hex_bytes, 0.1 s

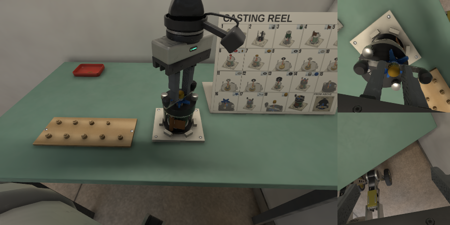R 465 128 121, 0 100 0, 93 0 -37, 110. L 27 204 270, 0 100 0, -77 0 -64, 26. Base. Head 22 45. Camera 1203, 0 71 70, 100 0 0

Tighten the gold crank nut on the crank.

8008008008008008000008008008007FE7FD560C36800800800800800
